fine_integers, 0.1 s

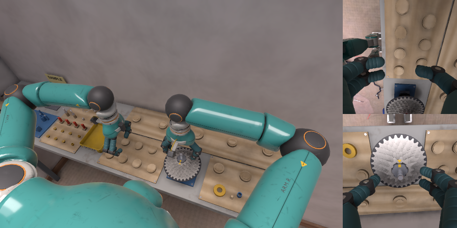R 340 -50 141, 1 5 -100, -2 100 5, 66, tips 0 -42 146, 12 41 147, -12 41 147. L 310 172 140, -1 2 -100, 100 -1 -1, 45, tips 0 32 130, 12 -30 131, -12 -31 131. Base. Camera 13 -206 749, 59 31 -74, 36 -93 -10
33976,-5001,14068,-332,31263,723,6581,0,-4210,14565,1152,4097,14676,-1151,4066,14654,30959,17152,13991,-22136,-21982,-76,4522,0,3198,12954,1151,-3015,13065,-1152,-3054,13091,0,0,0

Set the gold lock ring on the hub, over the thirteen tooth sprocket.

33455,-6984,16172,-3159,31071,729,6598,0,-4239,14566,1151,4049,14679,-1151,4068,14654,30932,17141,13976,-22139,-21984,-79,4555,0,3274,12961,1152,-3089,13057,-1152,-3064,13081,7,-15,0
